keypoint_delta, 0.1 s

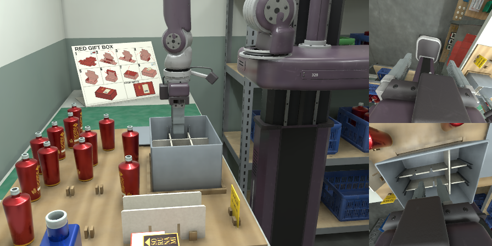R -18 307 854, 0 100 0, -11 0 99, 32. L 438 206 615, 0 100 0, -99 0 -11, 94. Base. Camera 1277, 0 33 94, 100 0 0

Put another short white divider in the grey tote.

R492489449502499497502500497 L500500499500500501500500501 B500500500
